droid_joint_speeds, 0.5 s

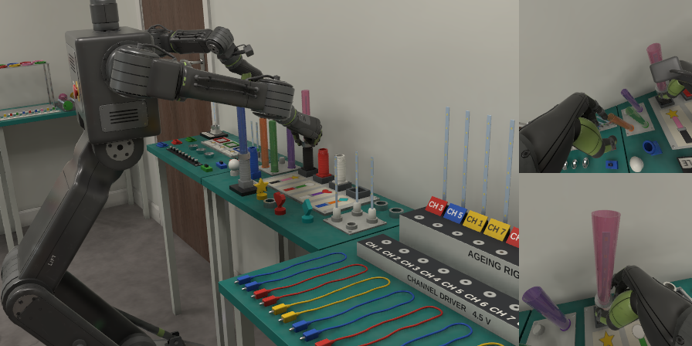R joints 74 6 -96 75 28 -57 125, 595 113 864, 21 53 -82, 93 -37 -1, 17, tips 15 25 124, 16 69 125, 6 43 70, -10 40 62, -21 39 56. L joints 88 56 -86 123 53 -92 88, 473 239 985, 0 0 -100, -92 -39 1, 20, tips 15 -22 124, 15 -72 125, 6 -43 74, -10 -40 66, -21 -39 59. Torso joints 415. Base. Camera -184 -1518 1352, 34 89 -31, 93 -37 -6

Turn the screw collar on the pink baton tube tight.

[-0.02, -0.07, 0.02, -0.03, -0.05, -0.18, 0.15, 0.78, -0.004, -0.031, 0.006, -0.005, 0.030, 0.006, 0.000, 0.000, 0.005, 0.000, 0.000, 0.005, -0.001, 0.000, 0.002, 0.00, 0.00, 0.00, 0.00, 0.00, 0.00, 0.00, 0.78, 0.000, 0.000, 0.000, 0.000, 0.000, 0.000, 0.000, 0.000, 0.000, 0.000, 0.000, 0.000, 0.000, 0.000, 0.000, 0.000, 0.000, 0.000, 0.000]
